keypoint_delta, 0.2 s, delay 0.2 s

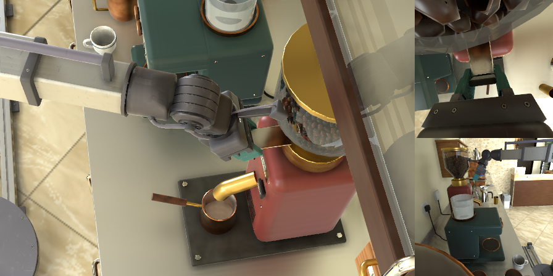R 115 1055 529, 51 86 9, 17 0 -99, 40. Camera 1430, 4 89 45, 100 -4 0

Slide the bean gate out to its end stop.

R480500497502500491498500510
